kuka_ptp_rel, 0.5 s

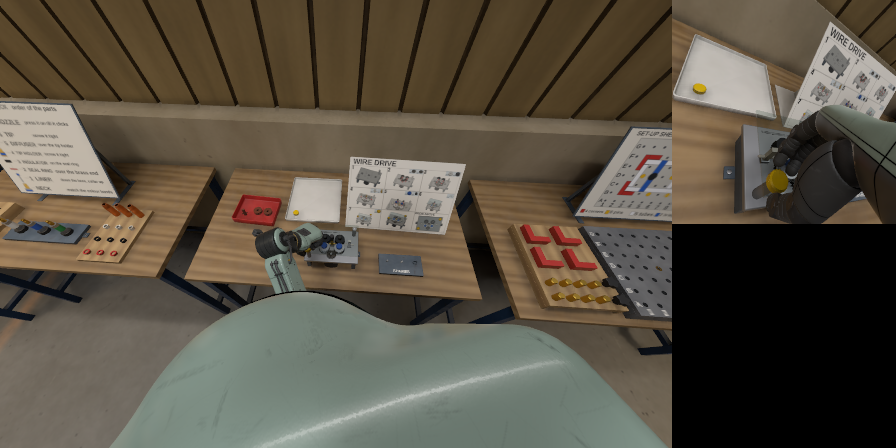R joints 2 -1 123 -33 -100 49, 495 -110 146, 0 0 -100, 45 -89 0, 32, tips 17 30 148, 31 82 150, 8 81 150, -14 49 75. Torso joints 721. Base. Head -26 56. Camera 94 -31 889, 50 -25 -83, -44 -90 0

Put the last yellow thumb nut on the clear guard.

PTP_REL {A1 0.75, A2 2.76, A3 2.31, A4 0.82, A5 -2.88, A6 -5.03}
GRIP(31.3)
SET_thumb({thumb_x 1.0, thumb_y 0.3, thumb_z 0.0})
SET_ring({ring_x 0.0, ring_y 0.5, ring_z 2.3})
